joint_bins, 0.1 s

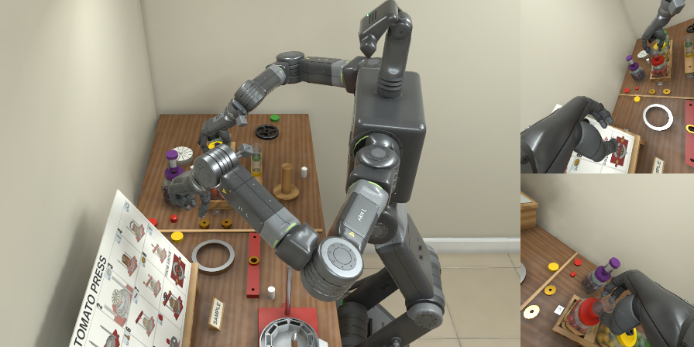R joints 73 34 -75 114 44 -84 67, 473 -65 199, 2 3 -100, 99 15 2, 21, tips 12 29 124, 23 66 125, 2 64 125, -10 43 55, -22 42 51. L joints 89 79 -68 111 98 -73 -1, 417 331 333, 0 0 -100, -82 57 0, 26, tips 14 -26 124, 24 -67 125, 6 -67 125, -10 -40 66, -22 -39 60. Torso joints 387. Base. Camera 111 1220 1191, 13 -77 -63, -99 -17 0

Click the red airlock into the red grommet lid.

127 128 128 128 127 129 128 16 128 128 128 128 128 128 128 128 128 128 128 128 128 128 128 128 128 128 128 128 128 128 70 128 128 128 128 128 128 128 128 128 128 128 128 128 128 128 128 128 128 128
